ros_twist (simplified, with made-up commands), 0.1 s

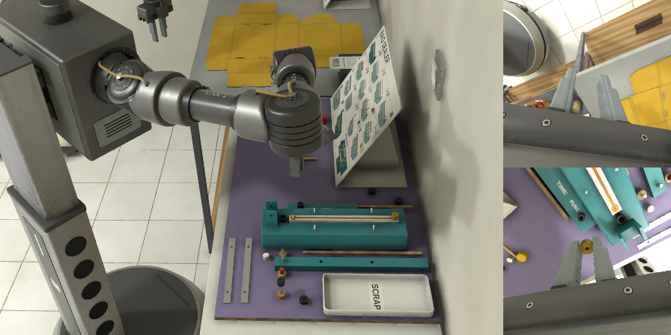R 338 -461 993, 0 0 -100, -92 -39 0, 16. L 511 342 984, 0 0 -100, 99 11 0, 28. Base. Camera -466 -1256 1973, 49 58 -65, 74 -67 -6

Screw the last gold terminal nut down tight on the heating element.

right_twist: {linear: {x: -0.005, y: 0.000, z: 0.000}, angular: {x: 0.00, y: 0.00, z: 0.00}}
right_gripper: {position: 0.000}
left_twist: {linear: {x: 0.004, y: -0.005, z: -0.001}, angular: {x: 0.00, y: 0.00, z: 0.00}}
left_gripper: {position: 0.028}
cmd_vel: {linear: {x: 0.000, y: 0.000}, angular: {z: -0.36}}
